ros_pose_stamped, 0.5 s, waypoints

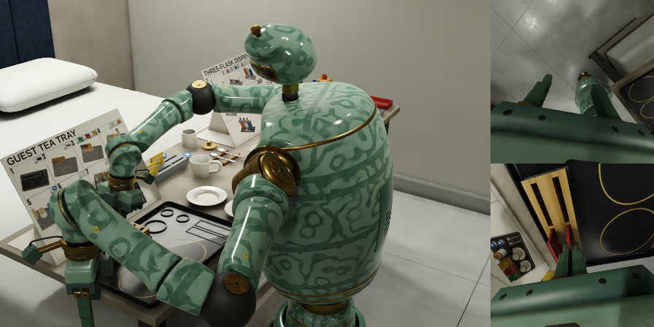R 515 124 75, 6 20 -98, -97 24 -1, 4. L 329 532 197, 0 0 -100, 38 -93 0, 70. Base. Camera -199 1261 903, 28 -85 -44, -95 -31 0
right_pose: {position: {x: 0.5150, y: 0.1235, z: 0.0748}, orientation: {x: -0.615, y: 0.781, z: 0.060, w: 0.086}}
right_gripper: {position: 0.0037}
left_pose: {position: {x: 0.3291, y: 0.5318, z: 0.1975}, orientation: {x: 0.981, y: 0.192, z: 0.000, w: 0.002}}
left_gripper: {position: 0.0699}
base: {forward: 0.0000, left: 0.0000, turn_left: 0.000}

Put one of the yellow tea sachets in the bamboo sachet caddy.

right_pose: {position: {x: 0.5154, y: 0.1246, z: 0.0717}, orientation: {x: -0.615, y: 0.782, z: 0.057, w: 0.080}}
right_gripper: {position: 0.0147}
left_pose: {position: {x: 0.3291, y: 0.5315, z: 0.1977}, orientation: {x: 0.981, y: 0.192, z: 0.000, w: 0.002}}
